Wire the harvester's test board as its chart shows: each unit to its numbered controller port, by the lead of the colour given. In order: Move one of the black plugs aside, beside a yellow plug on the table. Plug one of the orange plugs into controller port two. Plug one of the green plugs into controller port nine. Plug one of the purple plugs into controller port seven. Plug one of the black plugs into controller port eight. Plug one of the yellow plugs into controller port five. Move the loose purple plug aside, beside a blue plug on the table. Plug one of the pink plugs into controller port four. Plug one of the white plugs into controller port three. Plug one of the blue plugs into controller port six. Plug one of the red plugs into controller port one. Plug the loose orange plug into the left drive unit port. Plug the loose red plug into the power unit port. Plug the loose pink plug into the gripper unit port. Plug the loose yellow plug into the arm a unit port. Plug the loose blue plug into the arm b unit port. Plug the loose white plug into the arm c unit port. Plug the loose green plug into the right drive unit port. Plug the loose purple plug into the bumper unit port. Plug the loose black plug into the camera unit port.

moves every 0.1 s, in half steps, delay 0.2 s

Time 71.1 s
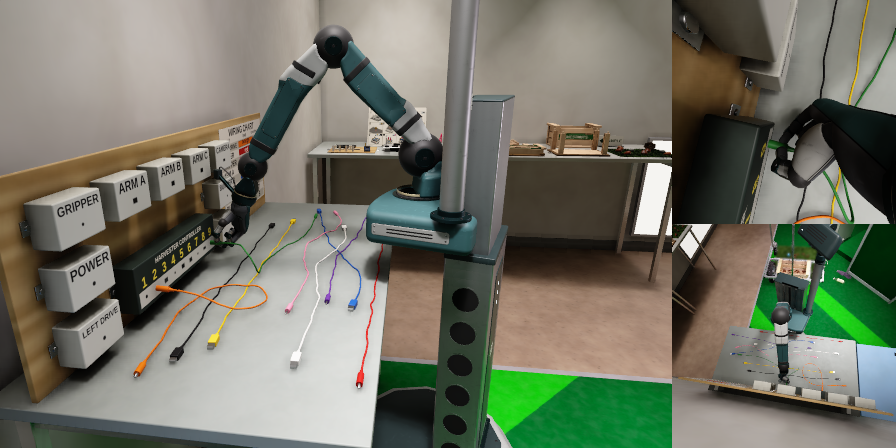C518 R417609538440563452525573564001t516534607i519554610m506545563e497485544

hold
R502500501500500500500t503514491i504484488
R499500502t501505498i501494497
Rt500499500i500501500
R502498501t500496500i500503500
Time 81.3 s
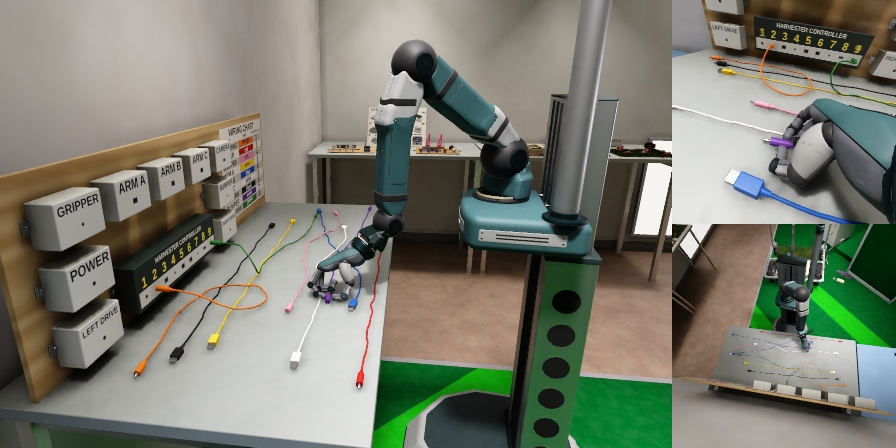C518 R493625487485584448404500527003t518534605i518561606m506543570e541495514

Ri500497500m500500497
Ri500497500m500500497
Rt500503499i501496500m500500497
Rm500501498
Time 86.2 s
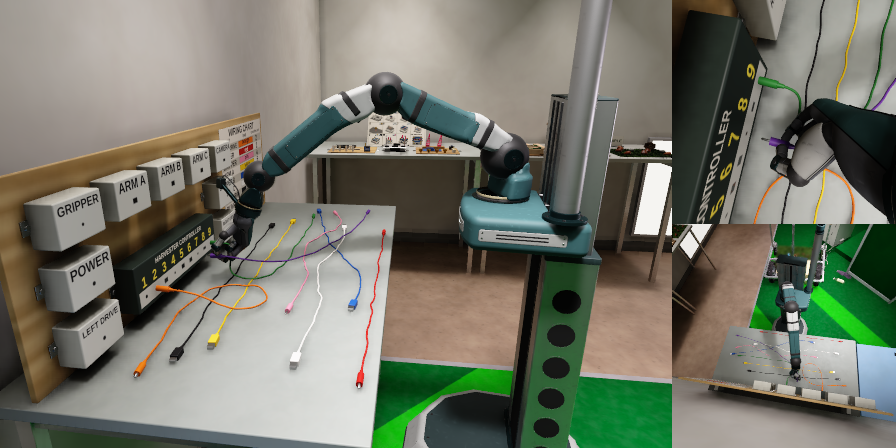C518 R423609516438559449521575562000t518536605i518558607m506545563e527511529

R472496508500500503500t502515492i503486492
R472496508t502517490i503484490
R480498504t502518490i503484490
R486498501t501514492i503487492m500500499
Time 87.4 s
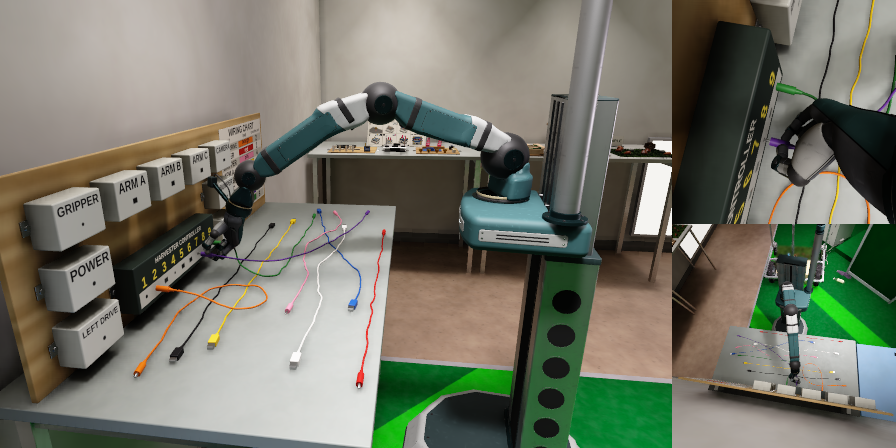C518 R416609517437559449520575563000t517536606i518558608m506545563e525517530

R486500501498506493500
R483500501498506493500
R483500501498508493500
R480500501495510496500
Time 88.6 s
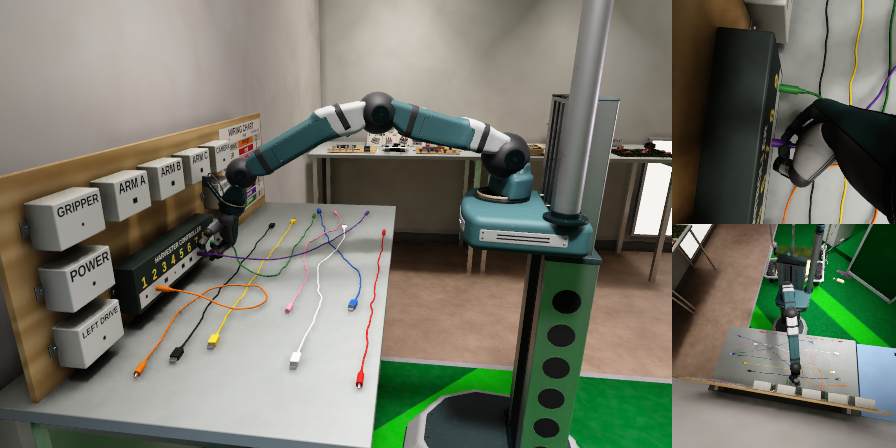C518 R413608518435560453529577557000t515537605i518558608m506545563e523523530

R490502502
R489500501
hold
R489502501
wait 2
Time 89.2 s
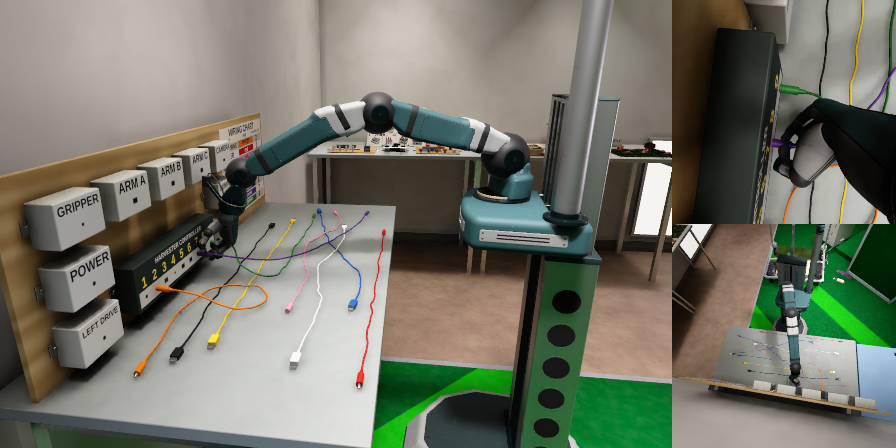C518 R413608518435560454529577557000t515537605i518558608m506545563e523523530

R497500500
R504500501
R507500501
R507500501
R506500500
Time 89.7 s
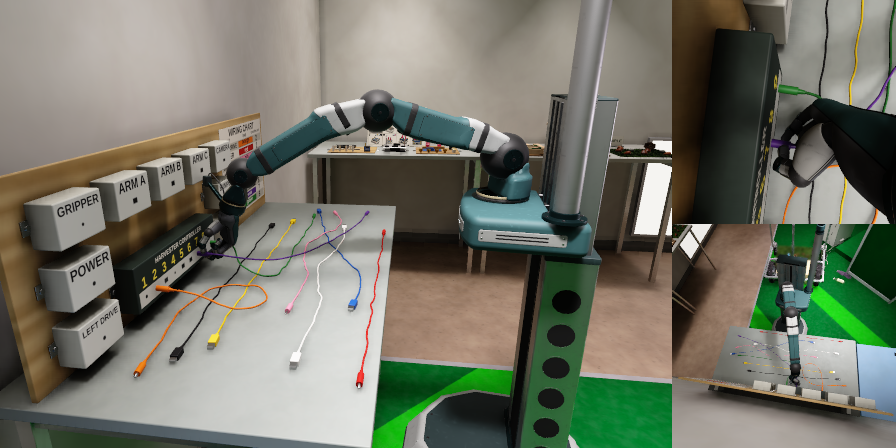C518 R413608518434559453529577557000t515536606i518557608m506545563e523521530

hold
hold
hold
R503500503t502513493i502488493
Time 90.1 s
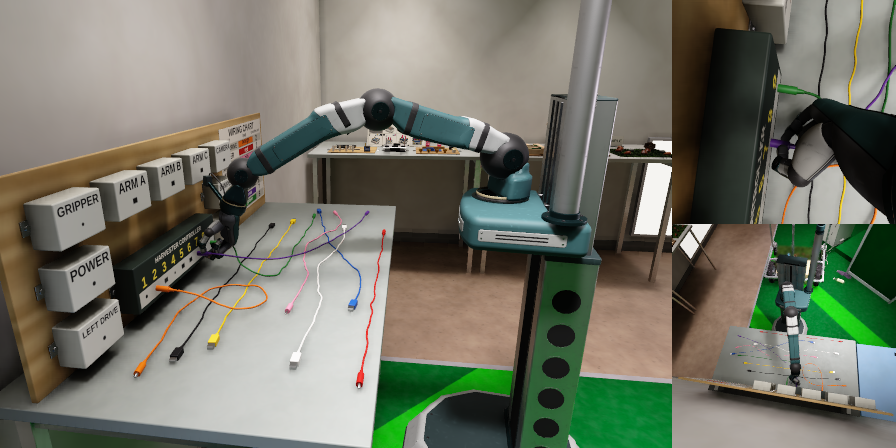C518 R414608518435560453529577557000t516536606i518557608m506545563e523521530

R502500501t501504498i501496498
R502500501500500500500t500499500i500501500
R502498501t500496500i500503500
R506494502t500494500i499507500
R513488506t501493501i499507499m500499505
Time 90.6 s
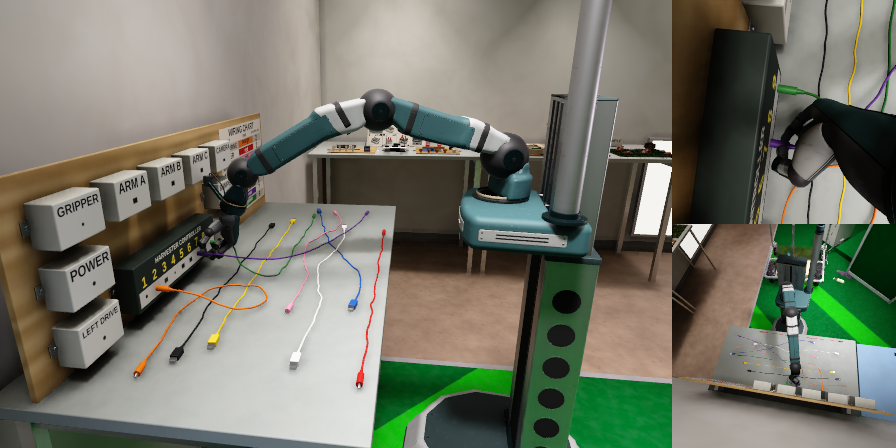C518 R414608518435560453529577557001t516535606i518558608m506545563e523521530

R522474511500502500500t501496500m500499506
R531460511t501504500i500495500m500499511
R540442506t501505500i501495500
R551430496502496501500m500500505
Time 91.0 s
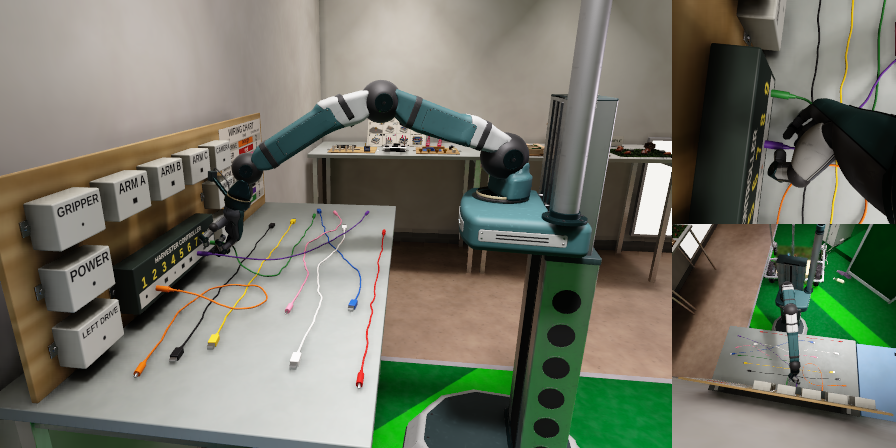C518 R417604519434559454529577557010t517529606i517565608m506544568e525516530

R559438474503486505500t500503500i501495500
R562456453506476511500i500495500
R555478442507470514500i500495500
R550494440508468515500t500502500i500495500
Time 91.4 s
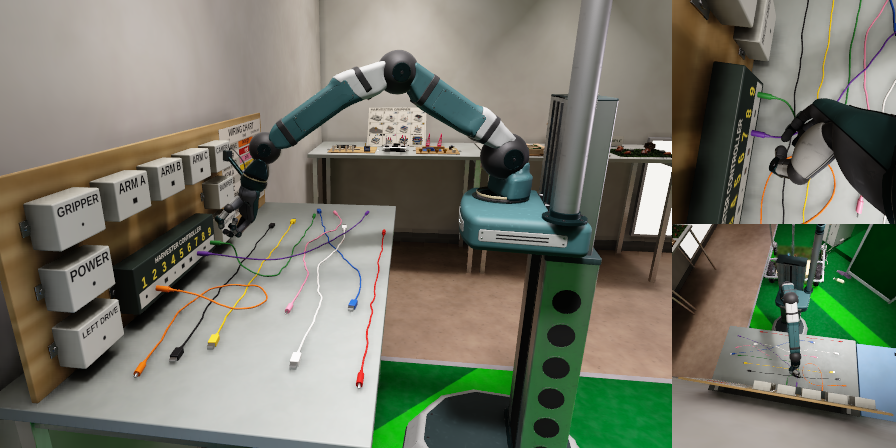C518 R429591516435558450523577560001t518535607i519558608m506543574e534500530

R547500437508468515500t500503500i501495500
R547500437508468515500t500503500
R547502437508468515500t500503500
R545502439510468516500t500504500
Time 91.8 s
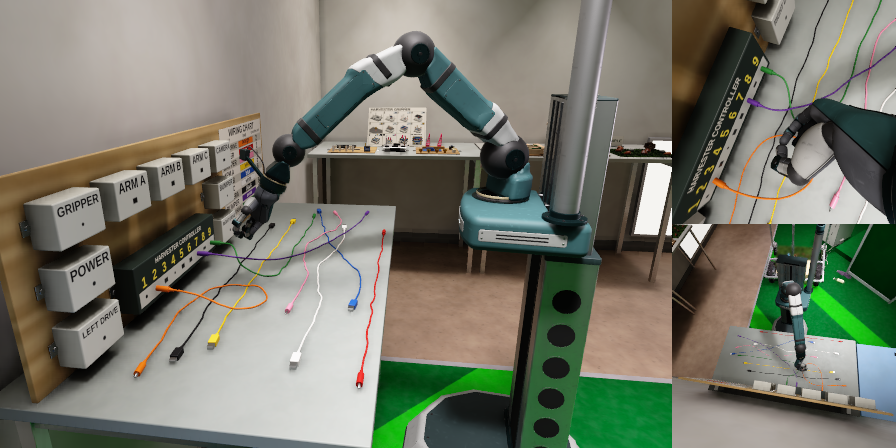C518 R439590503442554439499574567000t518537607i519553608m506543574e543490526

R545502439508470518500t500504500
R547502437508470518500t500500499i500499499
R547500437510470516500t500502498i500497498m500500499
R545500439510470516500m500500497
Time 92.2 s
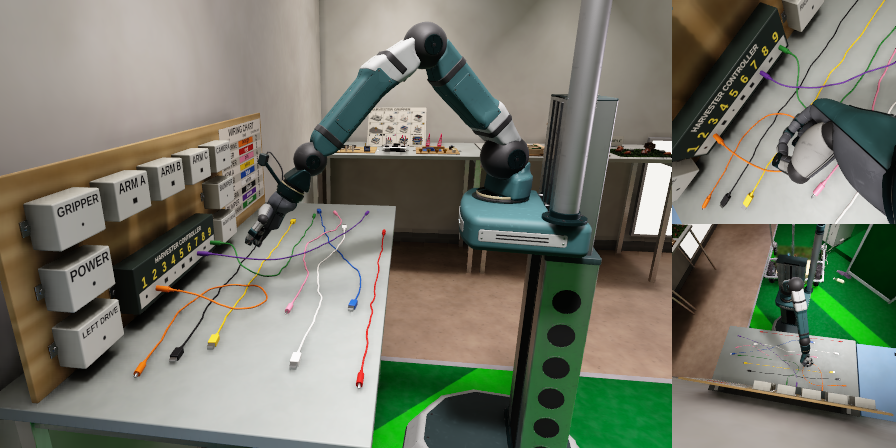C518 R449590490450552430474568569000t517540607i519552609m506543574e548486523

R545500439508470518500
R547502437508470518500m500500497
R547502437510470519500m500500497
R547502437509470521500
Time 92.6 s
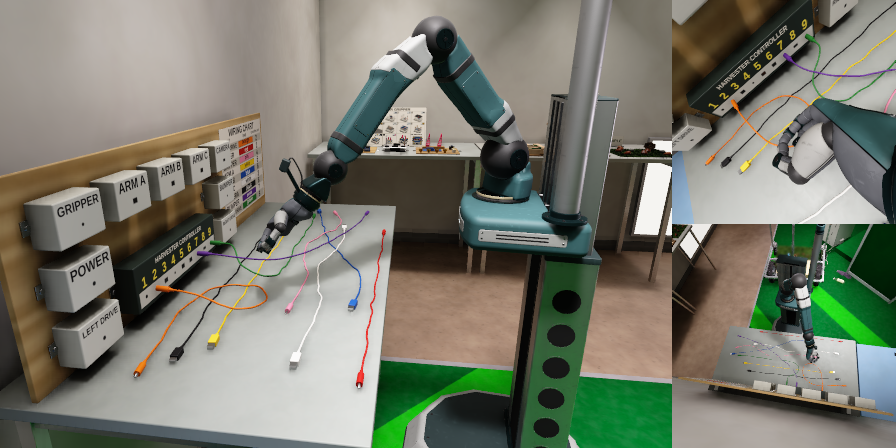C518 R459590477460551424450558565000t517540606i519551608m506543572e552483519

R545500436509470521500
R545500436509470521500m500500499
R547500437507472519500
R547502437507472519500
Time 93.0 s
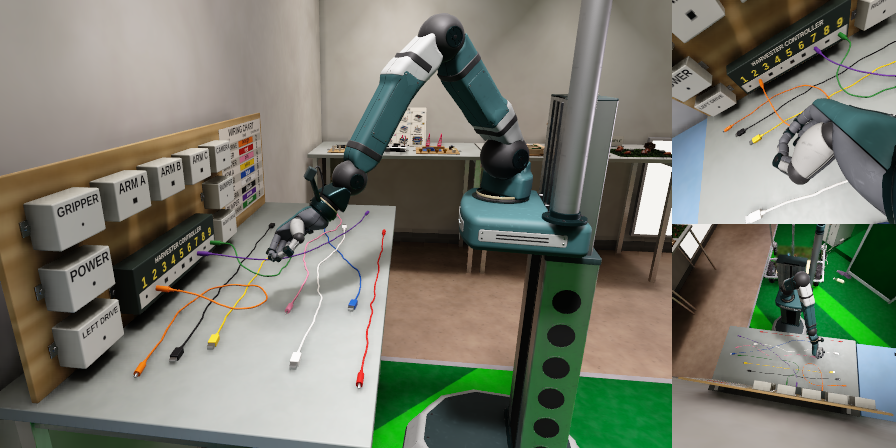C518 R469590464470551420429544555000t517540606i519551608m507543569e555483514

R547500437509472521500
R548500436507472522500
R548500436507472522500
R548502436507472522500t501501499
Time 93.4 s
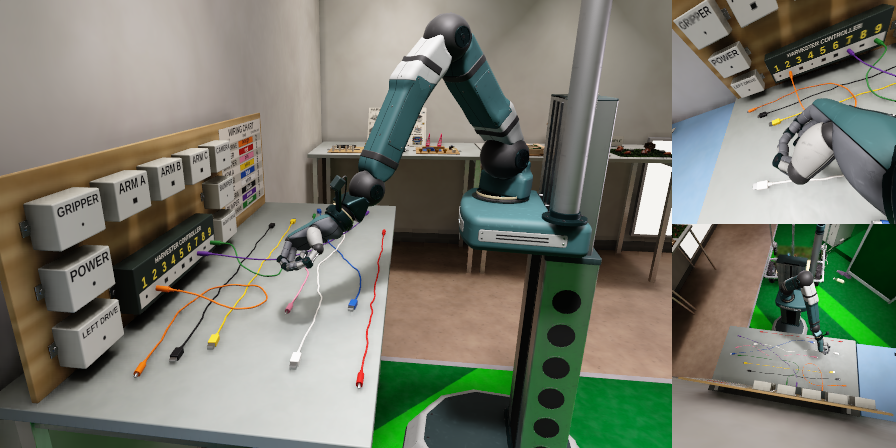C518 R479590451480553418413529540000t517540606i519551608m507543569e557483509

R548502436506472524500
R548500436506474524500
R544500440506476521500
R538500451506480518500
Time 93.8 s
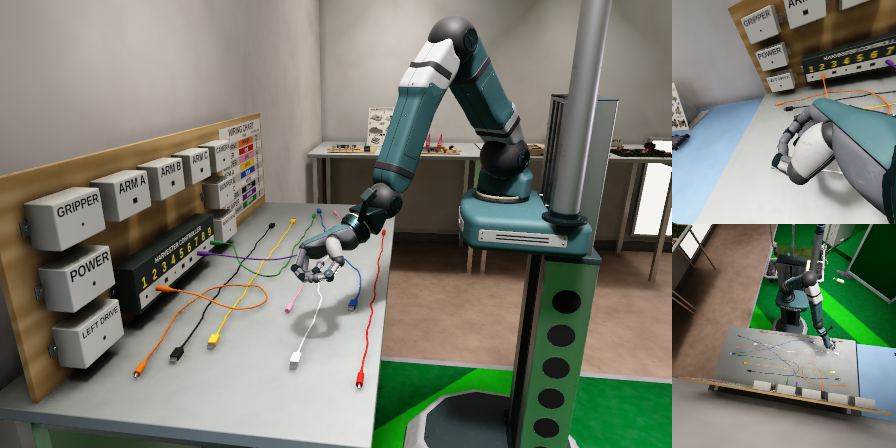C518 R490591435488555417402509520000t518539606i519551608m507543568e559485502

R523500470501488511500i500499499
R510500488499496504500
hold
hold
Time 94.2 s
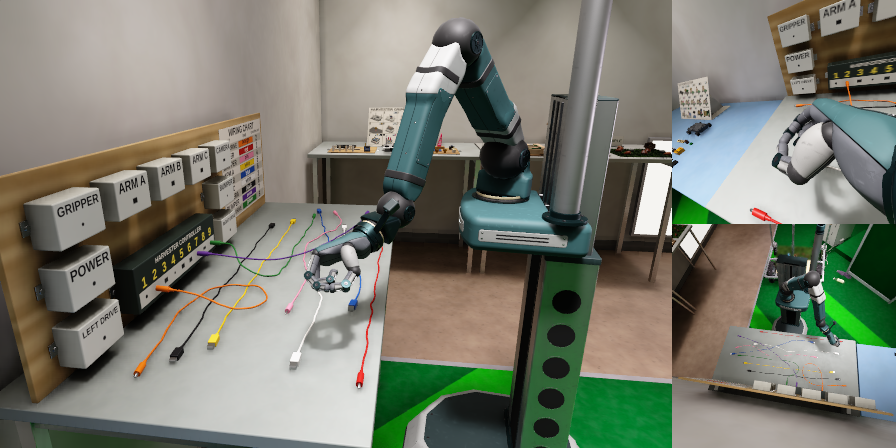C518 R495591429491556418401500511000t518539606i519551607m507543568e560486498

hold
Rt500498503i499503505
Rt500486514i496521517m500500502
Rt498466519i494543518
Rt498457514i496546510m500500505
Rt500465505i500531500
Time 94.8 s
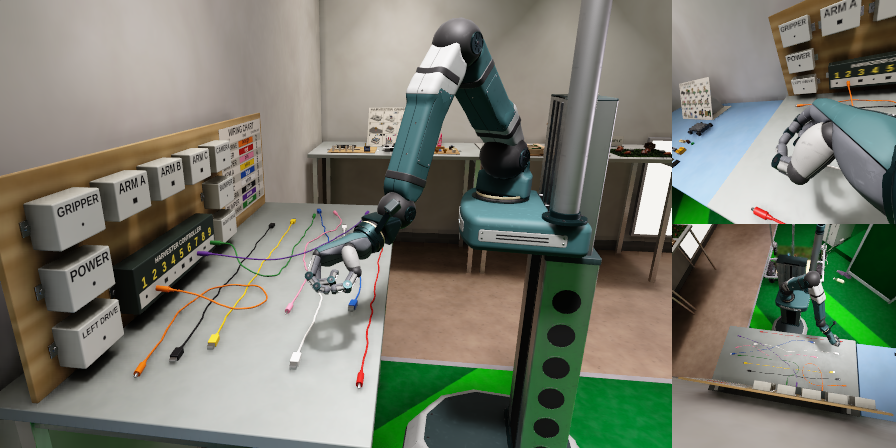C518 R496591429491556417401500511000t518536610i518556615m507543569e560487498

Rt500482500i502513498
Rt499491498i501507498
Rt498495499m500500501
Rt499496499i500503499
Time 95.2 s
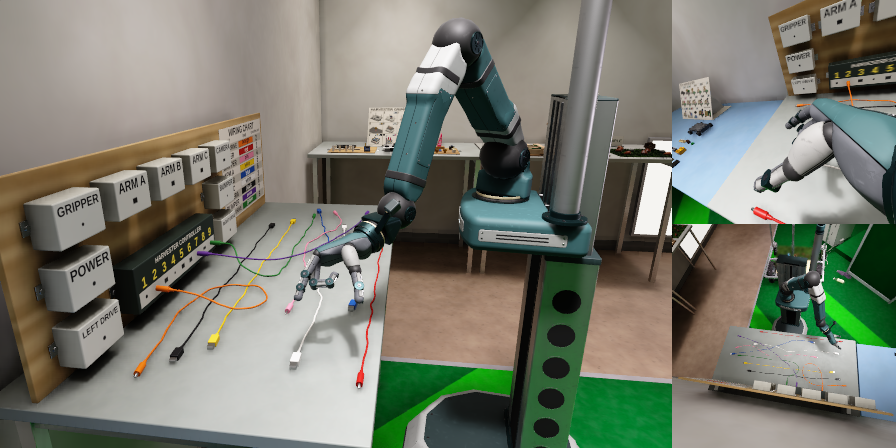C518 R496591429491556417401500511064t517493624i515601625m507543573e560487498

hold
B506500501
B516500503
B528500506
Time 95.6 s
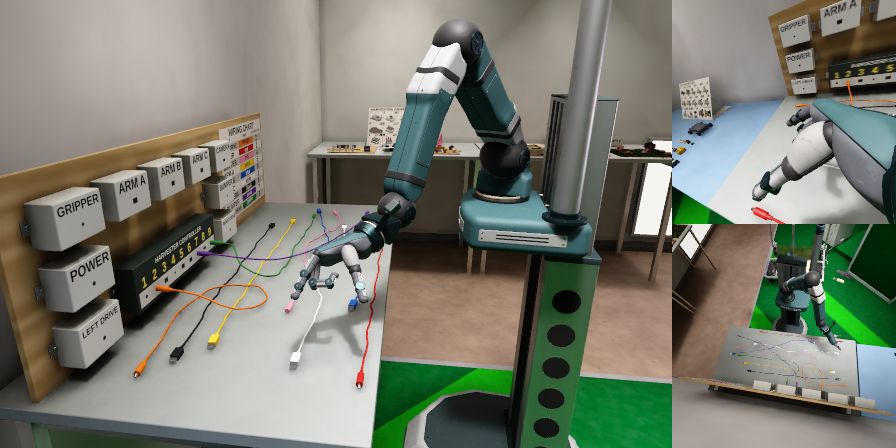C518 R496591429491556417401500511072t515488623i515606623m507543574e560487498

B538500509
B547501512
B555501513
B561501512
